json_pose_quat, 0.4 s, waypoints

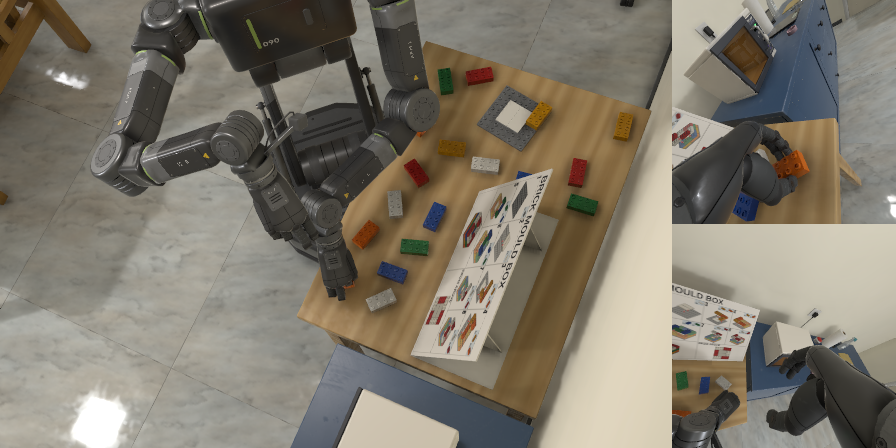R 511 -83 447, 0 0 -100, 97 26 0, 54, tips 15 12 124, 23 81 125, 6 81 125, -10 40 66, -22 39 59. L 513 -76 41, 0 0 -100, -100 8 0, 25, tips 15 -26 124, 25 -66 125, 7 -67 125, -10 -40 59, -21 -40 54. Base. Camera 1061 42 1801, -36 -4 -93, 27 95 -15
{"right": {"position": [0.511, -0.083, 0.447], "rotation": [0.000, 0.609, 0.793, -0.001], "gripper": 0.054, "thumb": [0.015, 0.012, 0.124], "index": [0.023, 0.081, 0.125], "middle": [0.006, 0.081, 0.125], "ring": [-0.010, 0.040, 0.066], "little": [-0.022, 0.039, 0.059]}, "left": {"position": [0.513, -0.076, 0.041], "rotation": [0.003, 0.677, -0.736, 0.001], "gripper": 0.025, "thumb": [0.015, -0.026, 0.124], "index": [0.025, -0.066, 0.125], "middle": [0.007, -0.067, 0.125], "ring": [-0.010, -0.040, 0.059], "little": [-0.021, -0.040, 0.054]}, "base": [0.000, 0.000, 0.000]}

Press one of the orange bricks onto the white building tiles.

{"right": {"rotation": [0.001, 0.609, 0.793, -0.001], "index": [0.024, 0.082, 0.125], "little": [-0.022, 0.040, 0.059]}, "left": {"position": [0.481, 0.006, 0.065], "rotation": [0.002, 0.717, -0.697, -0.001], "gripper": 0.010, "thumb": [0.019, -0.061, 0.110], "index": [0.021, -0.048, 0.119], "middle": [0.006, -0.049, 0.118], "ring": [-0.010, -0.041, 0.057], "little": [-0.021, -0.040, 0.052]}}
